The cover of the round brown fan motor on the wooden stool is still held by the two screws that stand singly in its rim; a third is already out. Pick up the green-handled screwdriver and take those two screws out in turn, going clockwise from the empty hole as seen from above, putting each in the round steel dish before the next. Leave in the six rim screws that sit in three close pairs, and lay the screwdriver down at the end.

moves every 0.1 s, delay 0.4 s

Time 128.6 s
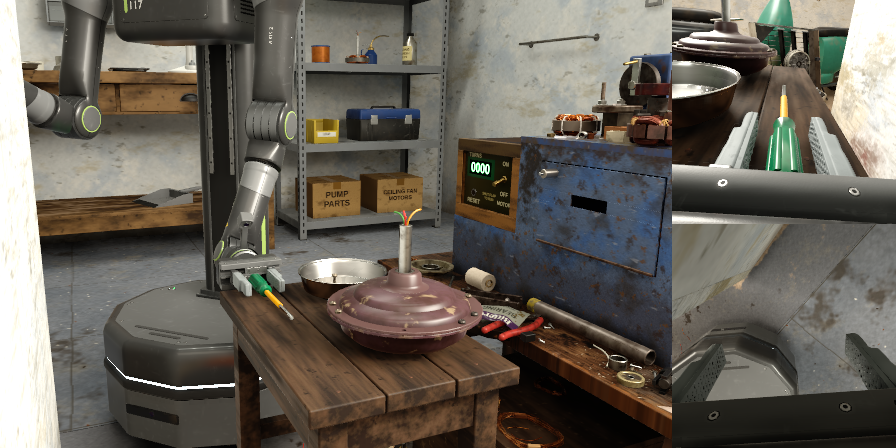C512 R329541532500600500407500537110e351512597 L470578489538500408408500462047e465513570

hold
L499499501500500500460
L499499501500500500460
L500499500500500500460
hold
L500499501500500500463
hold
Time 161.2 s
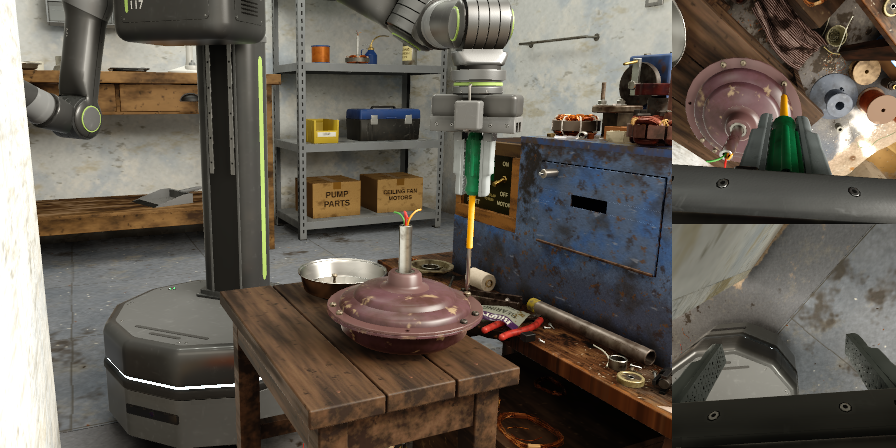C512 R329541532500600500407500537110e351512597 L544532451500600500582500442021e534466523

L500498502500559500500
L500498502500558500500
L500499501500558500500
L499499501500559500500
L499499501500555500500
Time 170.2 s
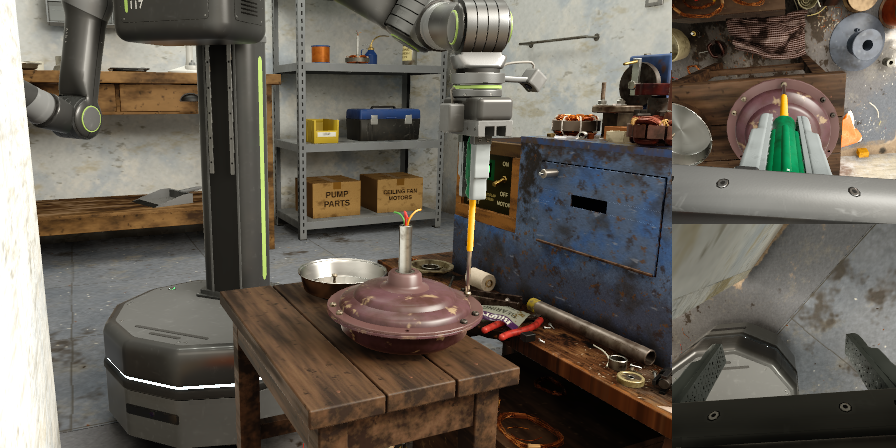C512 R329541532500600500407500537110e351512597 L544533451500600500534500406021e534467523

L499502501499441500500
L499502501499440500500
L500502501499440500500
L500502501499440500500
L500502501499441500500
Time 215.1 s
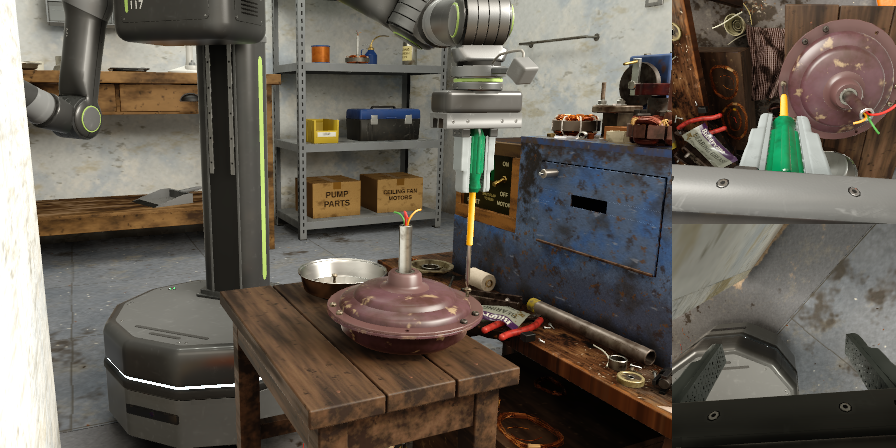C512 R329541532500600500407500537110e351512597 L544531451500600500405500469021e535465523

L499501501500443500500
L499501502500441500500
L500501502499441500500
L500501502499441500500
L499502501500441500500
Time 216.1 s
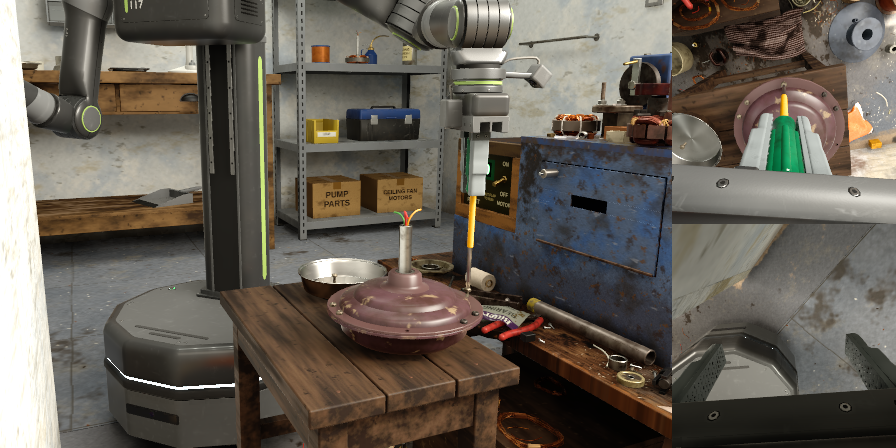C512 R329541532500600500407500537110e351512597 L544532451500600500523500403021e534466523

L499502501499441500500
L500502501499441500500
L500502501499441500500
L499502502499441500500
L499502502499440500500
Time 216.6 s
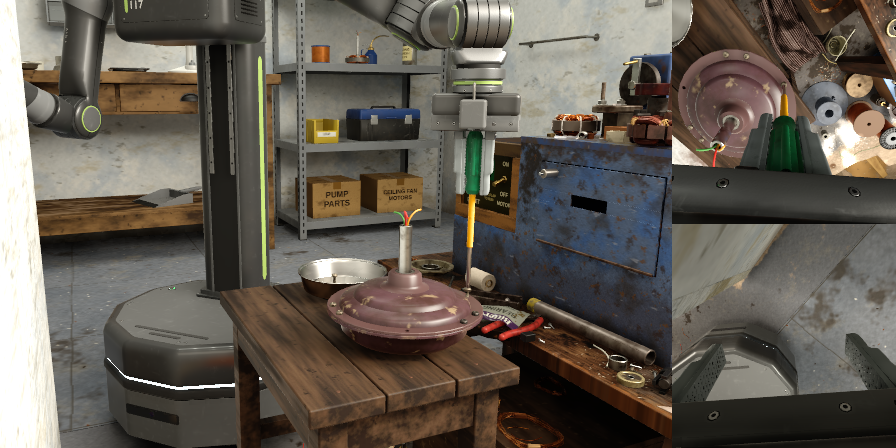C512 R329541532500600500407500537110e351512597 L544531451501600500598500478021e534466523

L499502502499440500500
L500502501499441500500
L500502501500441500500
L500502501500441500500
L499502502499441499500
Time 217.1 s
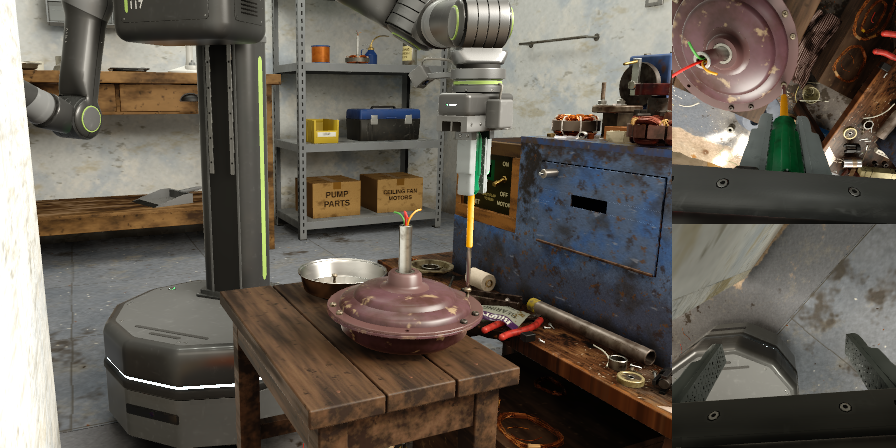C512 R329541532500600500407500537110e351512597 L544531451500600500562500578021e534466523

L499502502499440499500
L500502502499440500500
L500502502499441500500
L500502502500445500500
L500502502500466500500
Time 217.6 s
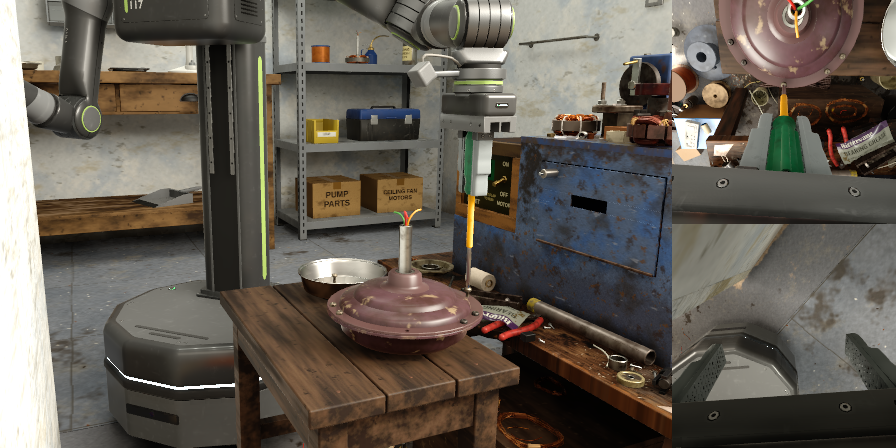C512 R329541532500600500407500537110e351512597 L544531451500600500457500590021e534466523

L499502502500488500500
hold
hold
L499494502
L500488505501501499500
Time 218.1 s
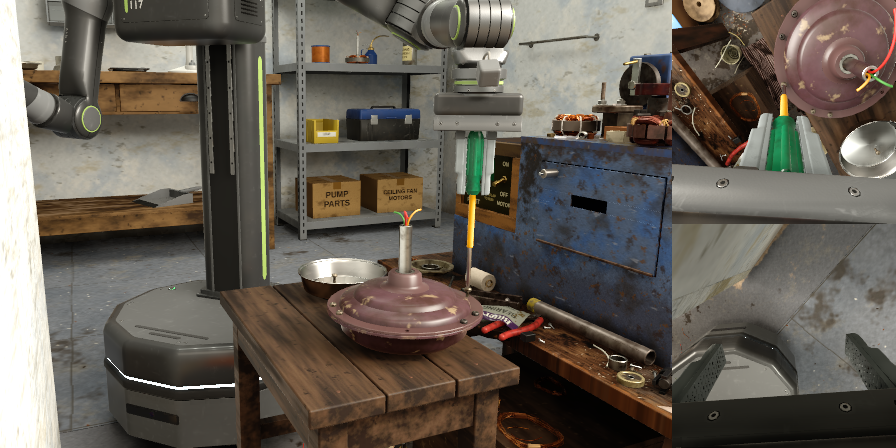C512 R329541532500600500407500537110e351512597 L545531450500600500401500517021e534466523

L507488516508511496500
L513494529517523493500
L517504537524530491500
L520511542528534489500
L521514543529535489500
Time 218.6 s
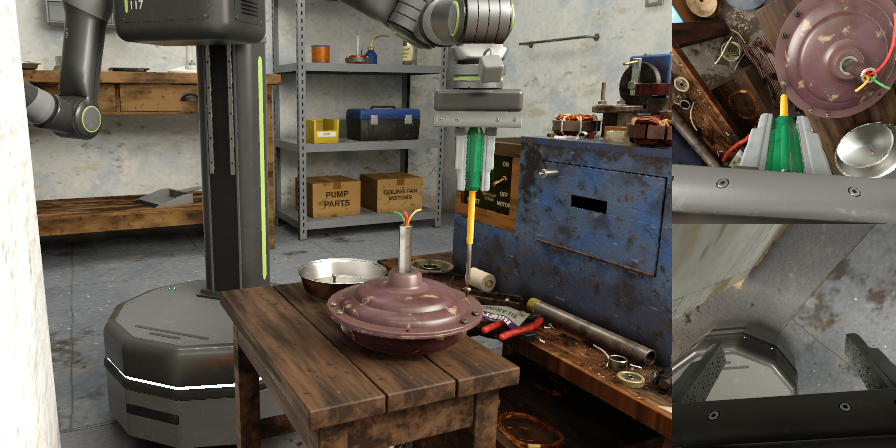C512 R329541532500600500407500537110e351512597 L545530451501600501401500516021e535465524

L521513542530535489500
L520512540531534489500
L517511538531533489500
L512509535531533489500
L508507531532532489500
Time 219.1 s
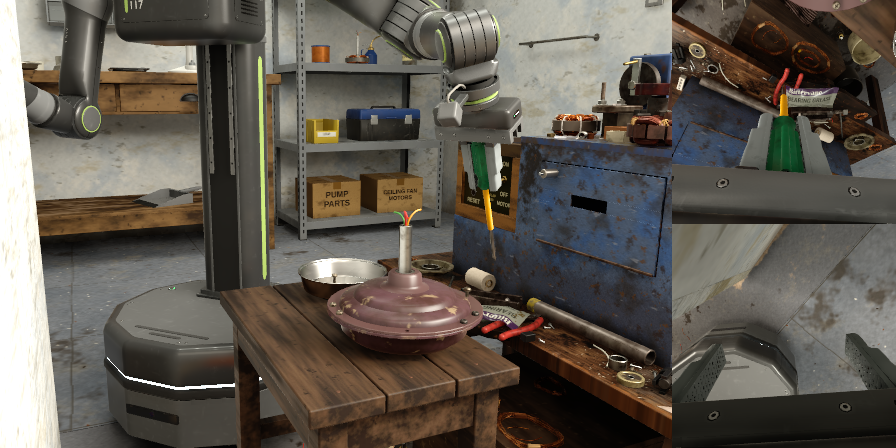C512 R329541532500600500407500537110e351512597 L554533470528589536425497566021e531471523

L502505527533530489500
L494503524533529489500
L486500521534528488500
L479498518535526487500
L470495514536525486500
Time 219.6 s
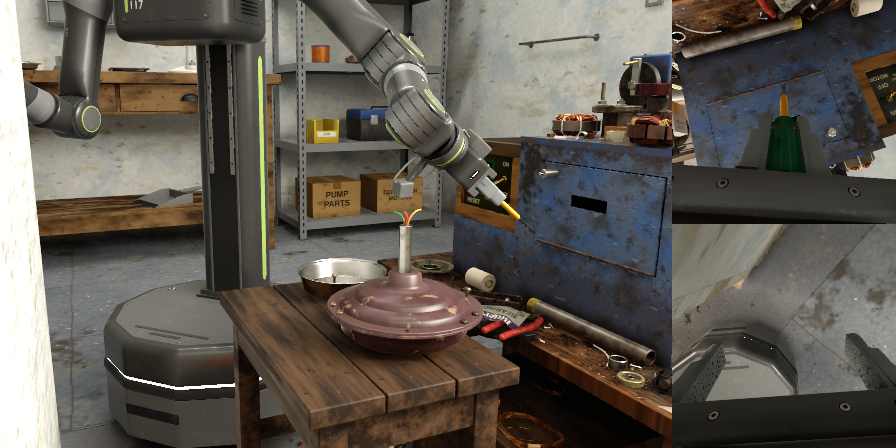C512 R329541532500600500407500537110e351512597 L563539489571553548472459587021e523487533

L462493511537524485500
L455492509538522484500
L450493506539521483500
L445497503539521482500
L441501501539521481500
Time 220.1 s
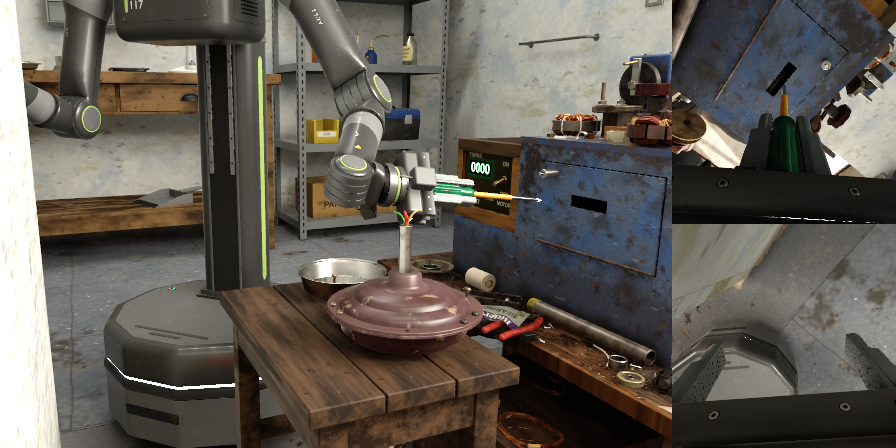C512 R329541532500600500407500537110e351512597 L554539499597509523496414550021e510503553

L440507497538521480500
L439514494537520480500
L440522491535519479500
L443528489534519479500
L445534487533518479500
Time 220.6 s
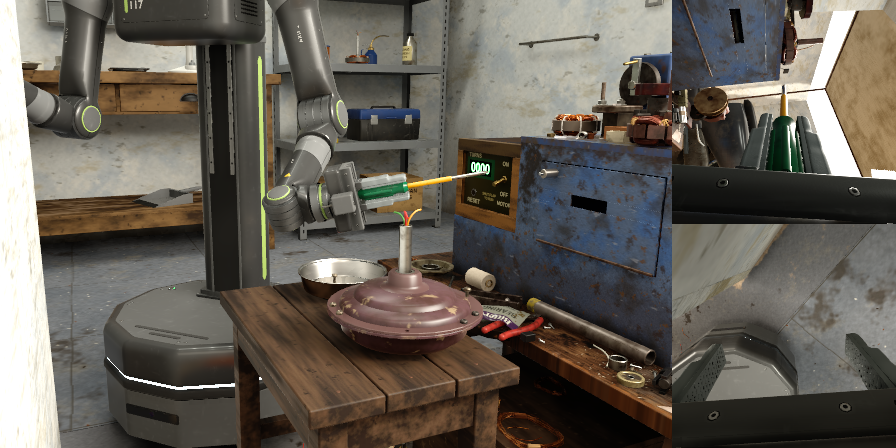C512 R329541532500600500407500537110e351512597 L525537502594477477473405484021e489511576

L447539487532518479500
L449541487531518479500
L453543488529518480500
L464542489523514484500
L477538490516510489500
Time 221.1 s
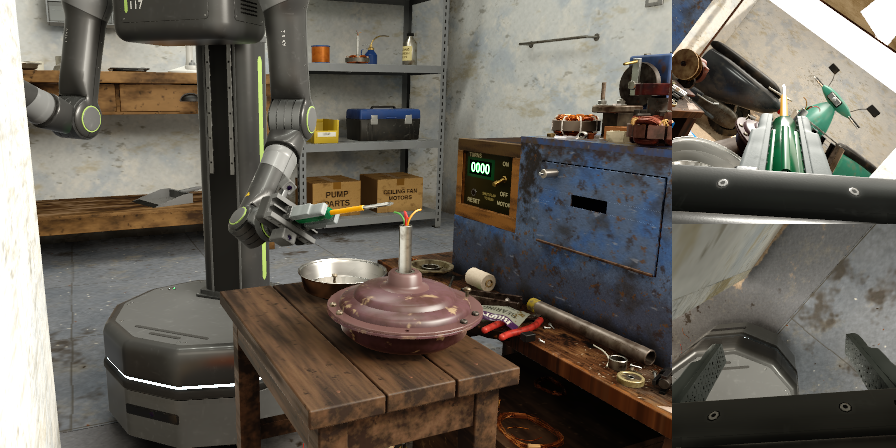C512 R329541532500600500407500537110e351512597 L493549497568476430430449450021e473512585

L490531492509505495500
L498523495
L501514497
L501508500
hold
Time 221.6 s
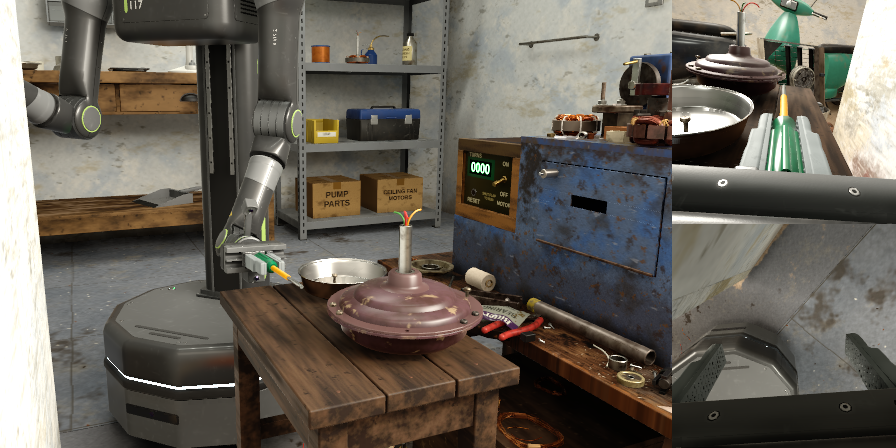C512 R329541532500600500407500537110e351512597 L472571490540496409408498460021e467513578

hold
hold
hold
L500500500500500500500
hold
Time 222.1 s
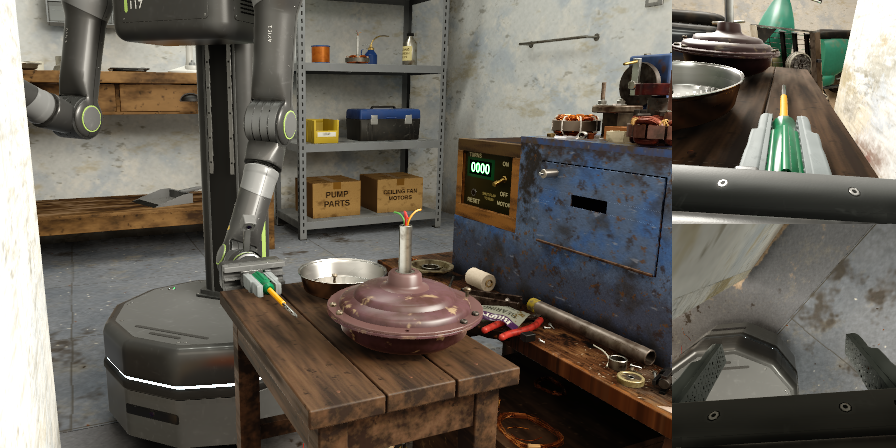C512 R329541532500600500407500537110e352512597 L471578489539499408408500461021e465513567

hold
hold
L500499501
hold
hold
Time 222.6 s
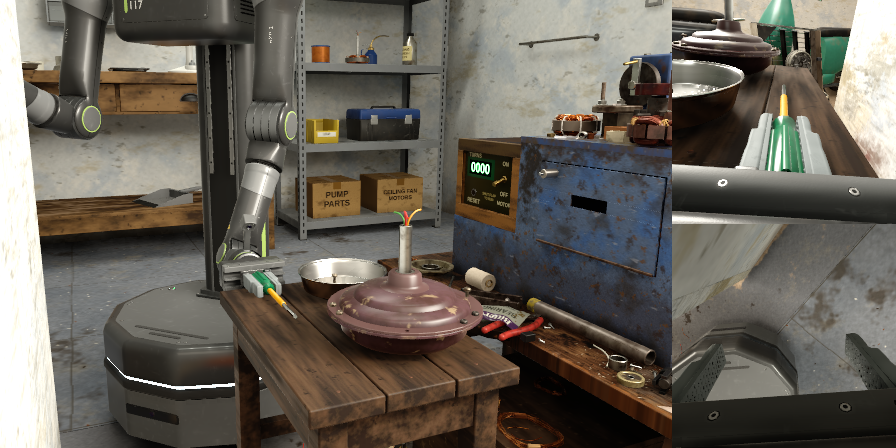C512 R329541532500600500407500537110e352512596 L471578489539500408408500461021e465513569

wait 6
L500499501500500500524
hold
hold
hold
hold
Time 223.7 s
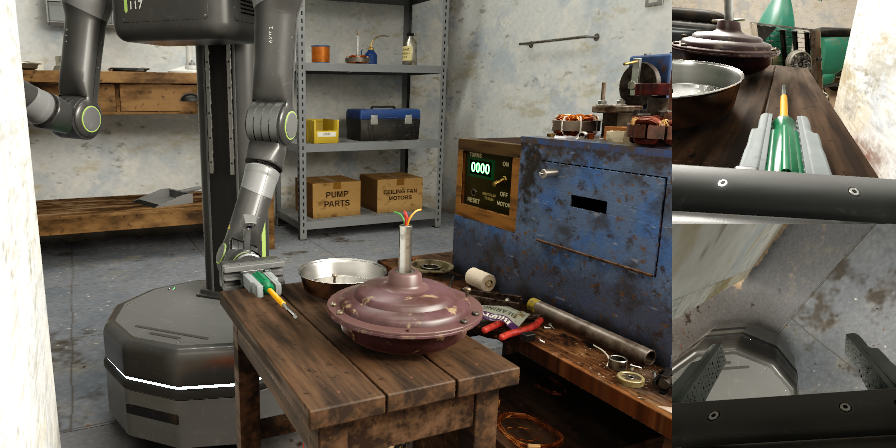C512 R329541532500600500407500537110e351512597 L471578489539500408408500461021e465513569

hold
hold
hold
hold
hold
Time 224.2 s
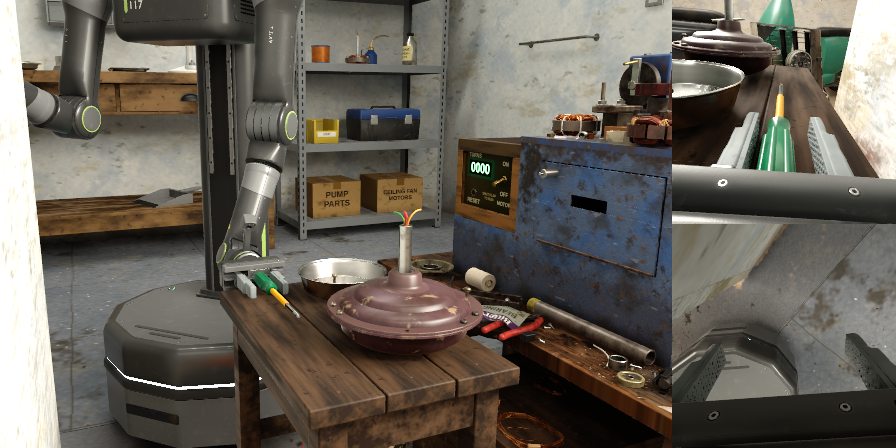C512 R329541532500600500407500537110e352512597 L471578489539500408408500461045e465513569

hold
hold
L500499500499500499500
L500499500498500499500
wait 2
L499495501
L499489503
L500477506500499501500
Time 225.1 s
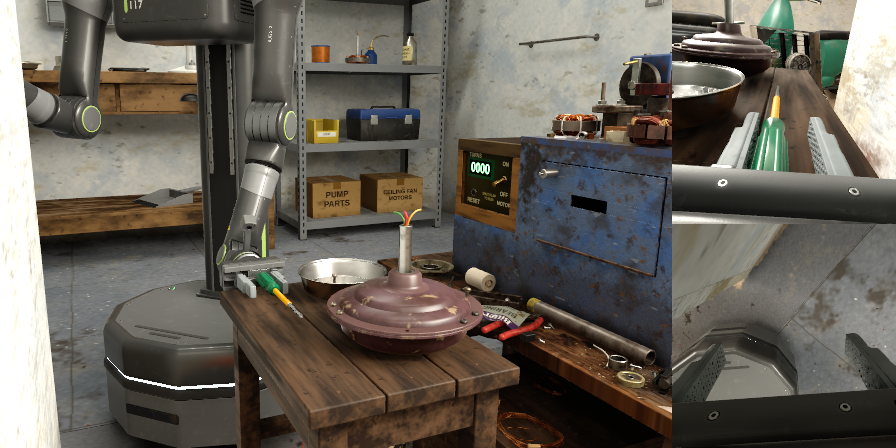C512 R329541532500600500407500537110e352512597 L471578489539498408408500461044e465513568

L501467508500498502500
L516466504502494507500
L538472497504489515500
L552478493505486521500
L555482492505485523500
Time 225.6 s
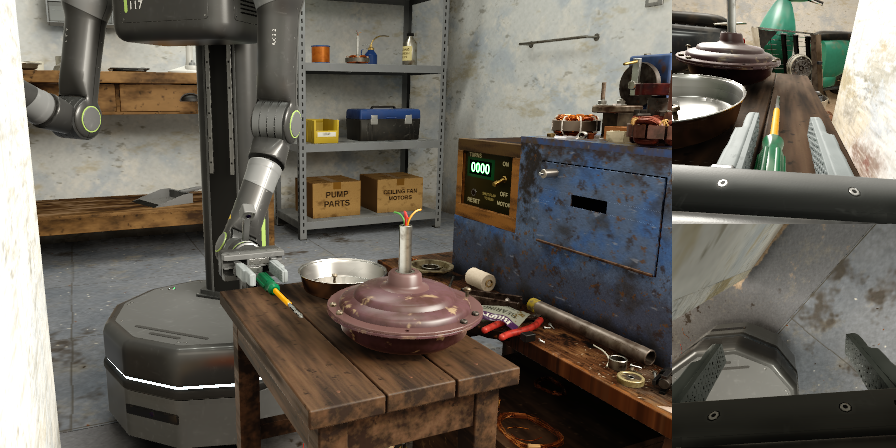C512 R329541532500600500407500537110e351512597 L471571490540500408408499460045e467513577

L553486491506485523500
L552488490506486523500
L551491489506487524500
L550493488508487525500
L548494486509486525500
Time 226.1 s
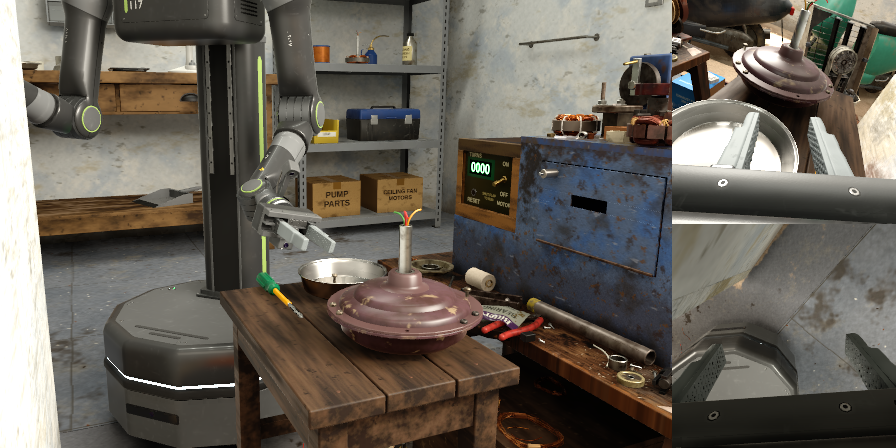C512 R329541532500600500407500537110e351512597 L495559488556524421424475439045e479510593

L546494484510486526500
L544495482512486526500
L541496479513485526500
L536497474514483527500
L529501468515482527500
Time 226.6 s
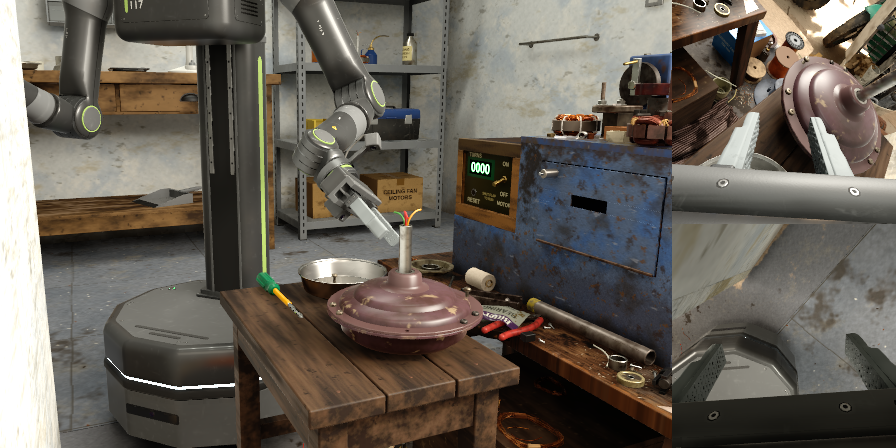C512 R329541532500600500407500537110e351512597 L522554480554560441459458419045e511502582

L521504465514483525500
L511508467511486521500
L504510471510488517500
L501511478508491513500
L499508484506493510500
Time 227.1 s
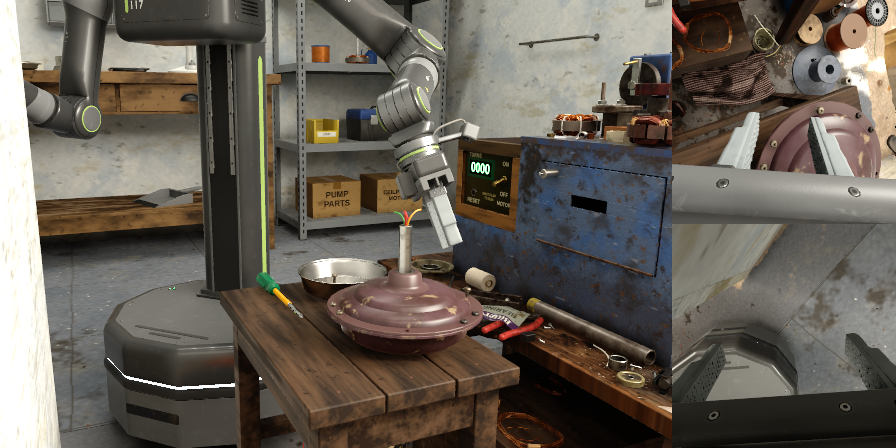C512 R329541532500600500407500537110e351512597 L543554465529592474505471404045e537481552

L499505492504496506500
hold
L499500501
hold
hold
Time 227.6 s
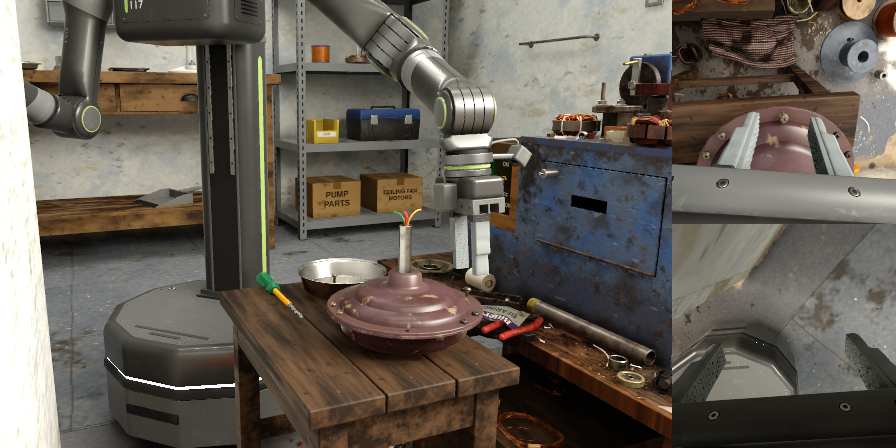C512 R329541532500600500407500537110e351512597 L545559451505600492528491405045e525479524

L499501502500500500476
L499504502
L498506501
L498508502
L499507502
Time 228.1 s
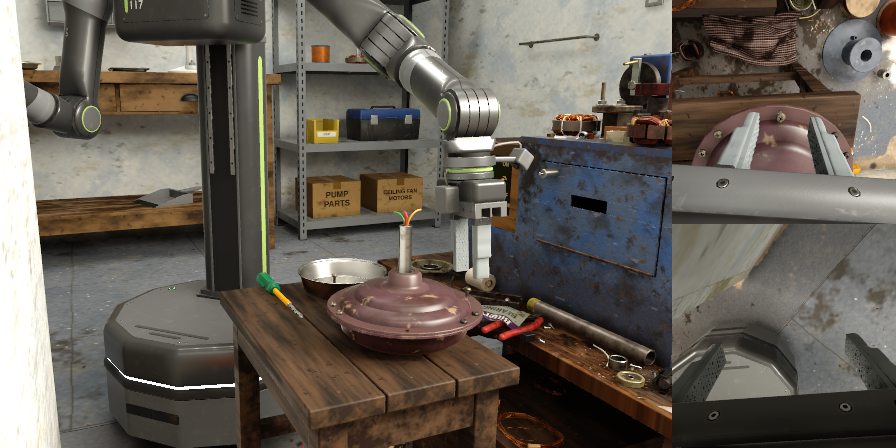C512 R329541532500600500407500537110e351512597 L545560451505600493529492405045e523478521

L499506501
L499505502
L499503502
hold
hold
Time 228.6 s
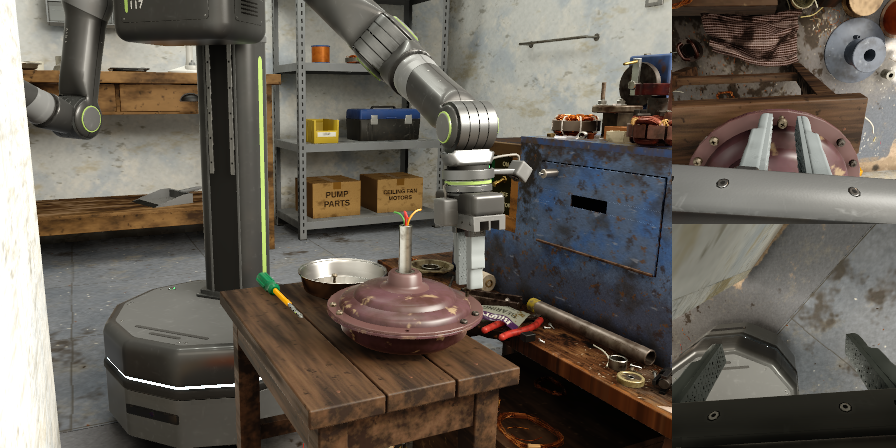C512 R329541532500600500407500537110e351512597 L545564451504600493529492405021e520479518

L500498502
hold
hold
hold
hold
L499497503
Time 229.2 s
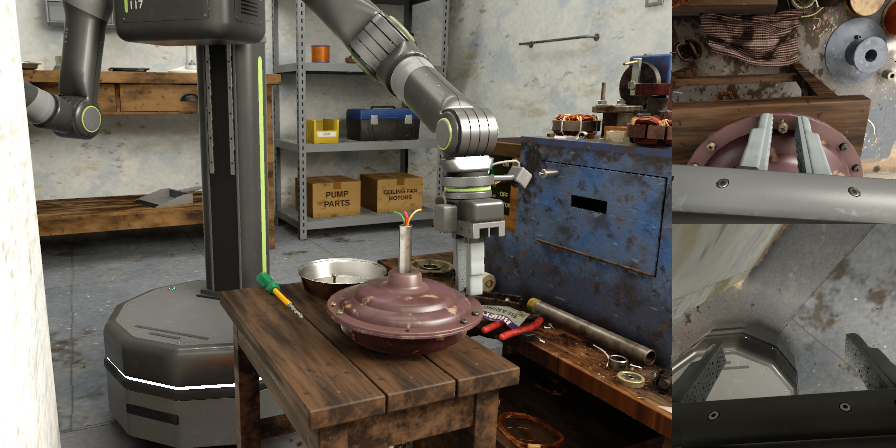C512 R329541532500600500407500537110e351512597 L545566451505600493529492405021e518479516

L498497504
hold
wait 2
L499497501499501500497
hold
hold
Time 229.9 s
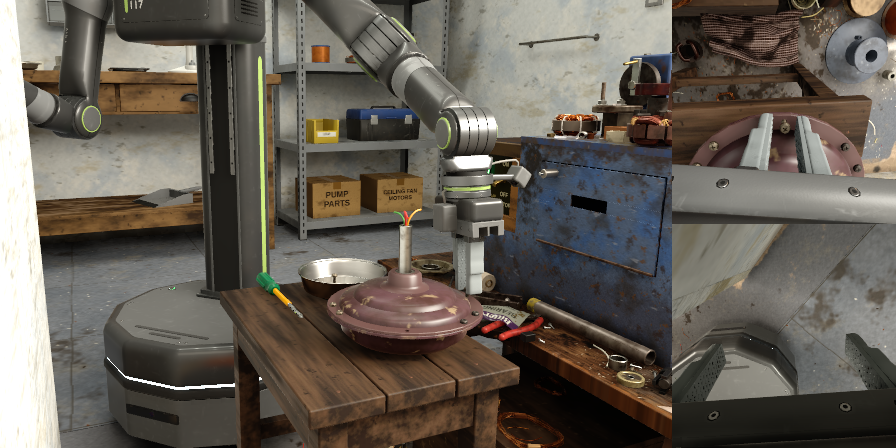C512 R329541532500600500407500537110e351512597 L545566451505600493529492404021e519480518

hold
L499499502500500500497
L499499502500500500497
hold
L499498502500500499497
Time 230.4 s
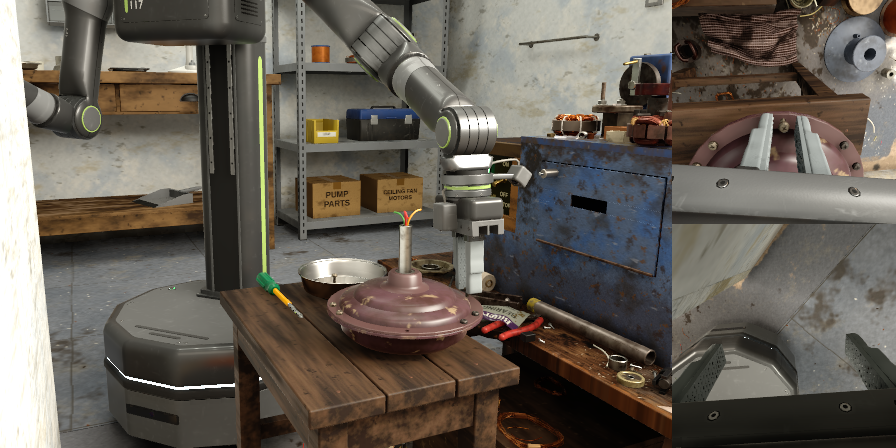C512 R329541532500600500407500537110e351512597 L545566451505600492528491404018e519480518

hold
L499498502500499500497
hold
L499497502500500500500
hold
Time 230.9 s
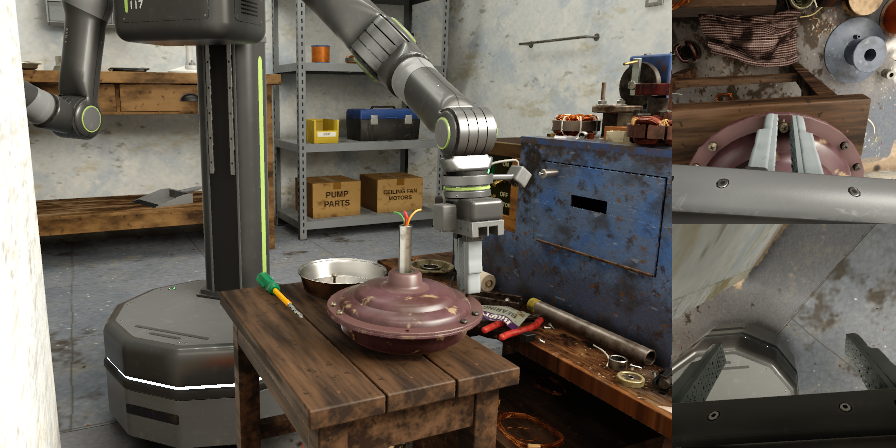C512 R329541532500600500407500537110e351512597 L545566451505600492528491404012e519480518

L499498502500500500497
hold
hold
L499497502
L499495502
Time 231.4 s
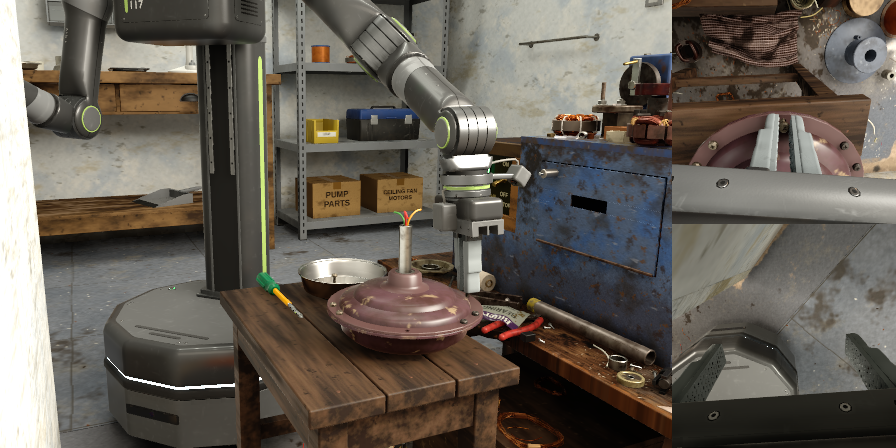C512 R329541532500600500407500537110e351512597 L545566451505600493528492404009e519480518

L499492502
L499489502
L500487502
L499488502
L499492502
hold
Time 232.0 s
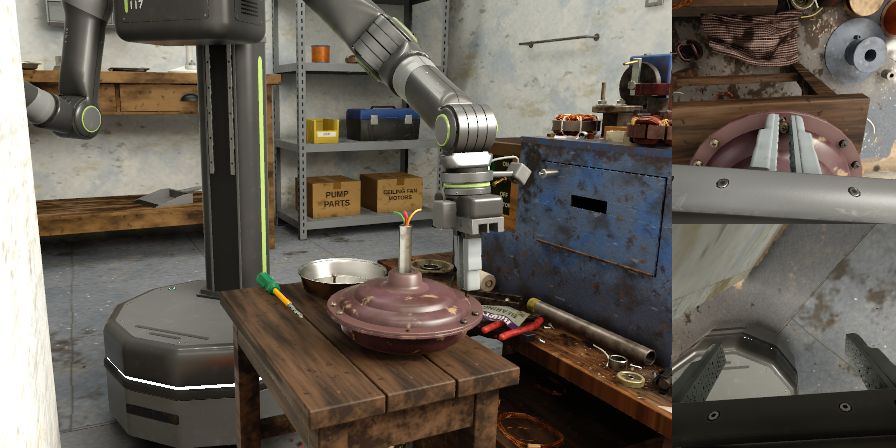C512 R329541532500600500407500537110e351512597 L545564451505600493528492404010e520479519

hold
hold
hold
hold
L499499501
